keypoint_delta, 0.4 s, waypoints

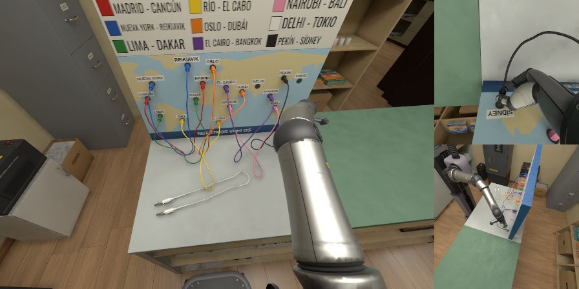R 344 520 587, 45 42 79, -48 86 -18, 2, tips 13 29 104, 13 49 105, 6 38 53, -9 36 47. Base. Head -6 49. Camera 609, 0 75 66, 100 0 0

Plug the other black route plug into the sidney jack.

R498498514498504499502496501t504529485i507470483m500500501r500500500 B500500500 E502500
